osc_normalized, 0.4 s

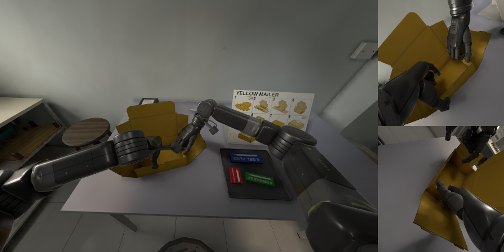R 520 -154 59, 2 -22 -98, -4 98 -22, 0, tips 65 95 79, 23 81 106, 5 84 111, -13 78 105, -32 69 91. L 446 10 127, 0 -2 -100, -97 23 -1, 45, tips 15 -6 120, 15 -89 123, 6 -43 75, -10 -40 65, -22 -40 59. Base. Head -15 36. Camera 133 -23 561, 72 -20 -67, -25 -97 3

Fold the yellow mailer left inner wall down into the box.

[-0.001, 0.002, -0.006, 0.000, 0.000, 0.000, 1.00, 0.000, 0.000, 0.000, 0.004, -0.007, 0.000, 0.000, 0.000, 0.000, 0.000, 0.000, 0.000, 0.000, 0.000, 0.000, 0.027, 0.356, 0.151, -0.078, -0.154, -0.428, -0.48, 0.003, 0.068, -0.004, -0.002, -0.069, -0.010, 0.000, 0.000, 0.000, 0.000, 0.000, 0.000, 0.005, 0.007, 0.008, 0.000, 0.000, 0.000, 0.000, 0.000]
